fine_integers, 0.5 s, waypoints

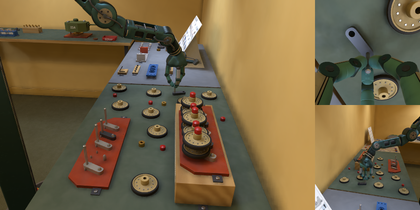R 610 -106 57, 0 0 -100, -99 -12 0, 5, tips 0 -10 153, 10 6 153, -10 6 153. Base. Camera -33 -985 500, 47 76 -46, 86 -52 2
60972,-10552,5653,23558,-20778,-36,540,0,-969,15334,977,564,15280,-1042,601,15342,0,0,0

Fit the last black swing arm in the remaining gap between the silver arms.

60281,-11334,8055,23464,-20863,-43,0,0,-64,14862,-34,-42,14612,218,-75,14635,-4,0,-1
